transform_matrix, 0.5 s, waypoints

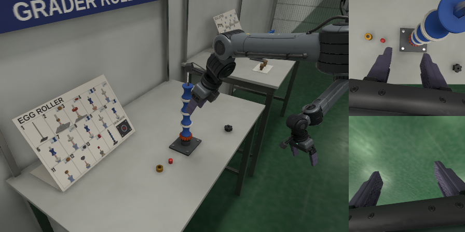R 84 62 640, -40 -8 -91, 69 -69 -24, 94. L 557 359 982, 41 -14 -90, -32 -95 1, 52. Base. Camera 336 1112 1450, 31 -78 -55, -93 -37 0
right matrix: 0.609 0.686 -0.397 0.084 0.722 -0.687 -0.079 0.062 -0.327 -0.239 -0.914 0.640; gripper: 0.094
left matrix: 0.853 -0.320 0.412 0.557 -0.286 -0.947 -0.144 0.359 0.436 0.005 -0.900 0.982; gripper: 0.052
base: 0.000 0.000 0.000

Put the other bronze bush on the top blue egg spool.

right matrix: 0.610 0.686 -0.397 0.084 0.722 -0.687 -0.079 0.062 -0.327 -0.239 -0.914 0.640
left matrix: 0.891 -0.013 0.454 0.605 -0.011 -1.000 -0.008 0.444 0.454 0.002 -0.891 0.850
